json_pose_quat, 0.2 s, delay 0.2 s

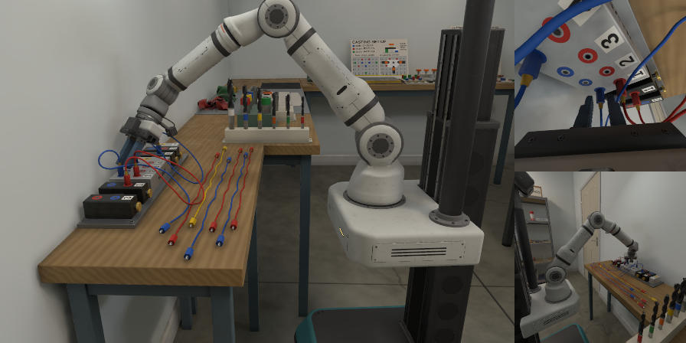R 726 -4 87, 42 51 -75, -77 64 0, 23. Base. Camera 397 1028 411, -2 -94 -33, -100 3 -2
{"arm": {"position": [0.726, -0.004, 0.087], "rotation": [0.317, -0.399, 0.847, 0.149], "gripper": 0.023}, "base": [0.000, 0.000, 0.000]}

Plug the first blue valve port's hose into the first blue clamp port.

{"arm": {"position": [0.686, -0.041, 0.153], "rotation": [0.288, -0.322, 0.884, 0.178]}}
